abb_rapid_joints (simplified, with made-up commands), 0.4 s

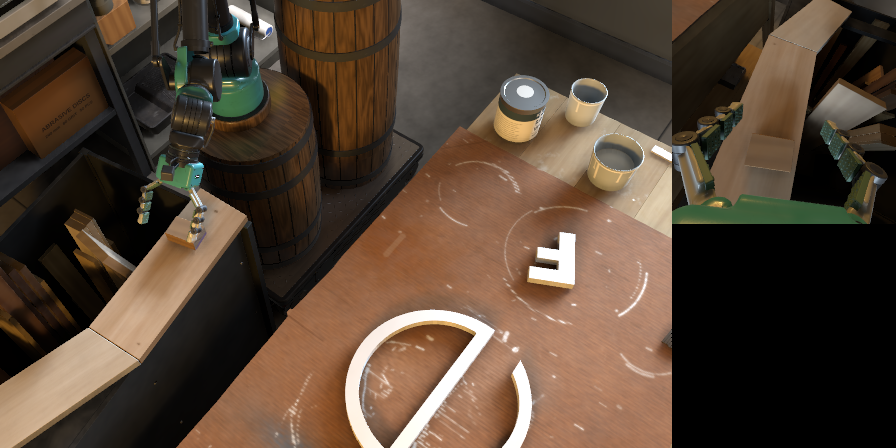R joints -38 -1 129 159 -51 32, 697 247 951, 67 17 -72, 24 -97 0, 110. Camera 1100 1075 2203, -42 -36 -83, -62 79 -3
MoveAbsJ [-37.8,-1.0,129.3,158.6,-50.5,31.5], v10, fine, tool0;
g_MoveTo 109.7;

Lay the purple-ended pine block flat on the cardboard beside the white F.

MoveAbsJ [-38.2,-1.3,129.5,158.6,-51.2,31.8], v20, fine, tool0;
